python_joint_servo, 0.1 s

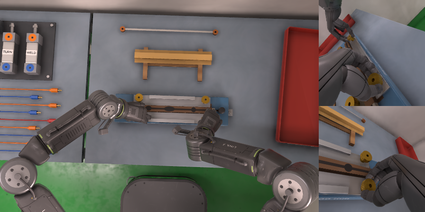R joints 129 20 -137 120 75 -67 128, 486 -123 69, -1 0 -100, 85 -52 -1, 20, tips 14 24 104, 20 57 105, 4 57 105, -8 33 50, -17 33 45. L joints 108 42 -117 97 134 -52 -61, 487 107 69, 0 2 -100, 11 99 2, 20, tips 14 -24 104, 20 -56 105, 6 -58 105, -8 -34 51, -17 -33 46. Torso joints 601. Base. Camera 403 26 1240, 11 1 -99, 3 -100 0
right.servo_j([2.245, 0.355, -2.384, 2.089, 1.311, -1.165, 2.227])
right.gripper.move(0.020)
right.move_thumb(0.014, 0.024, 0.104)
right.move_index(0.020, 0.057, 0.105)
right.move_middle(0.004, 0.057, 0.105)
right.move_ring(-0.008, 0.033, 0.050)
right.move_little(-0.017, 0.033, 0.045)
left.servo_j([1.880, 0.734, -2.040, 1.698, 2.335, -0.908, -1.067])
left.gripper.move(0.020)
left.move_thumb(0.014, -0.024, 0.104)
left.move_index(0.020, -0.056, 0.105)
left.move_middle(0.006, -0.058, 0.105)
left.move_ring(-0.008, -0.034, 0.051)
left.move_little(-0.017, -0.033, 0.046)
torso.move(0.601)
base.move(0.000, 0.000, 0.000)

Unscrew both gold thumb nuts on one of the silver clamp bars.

right.servo_j([2.155, 0.664, -2.296, 2.186, 1.022, -0.959, 1.650])
right.gripper.move(0.006)
right.move_thumb(0.013, 0.034, 0.101)
right.move_index(0.019, 0.051, 0.104)
right.move_middle(0.005, 0.050, 0.103)
right.move_ring(-0.008, 0.034, 0.048)
right.move_little(-0.017, 0.034, 0.043)
left.servo_j([2.204, 0.681, -2.436, 1.964, 2.033, -0.391, -0.192])
left.gripper.move(0.005)
left.move_thumb(0.016, -0.052, 0.092)
left.move_index(0.018, -0.041, 0.100)
left.move_middle(0.005, -0.041, 0.098)
left.move_ring(-0.008, -0.034, 0.050)
left.move_little(-0.017, -0.033, 0.045)
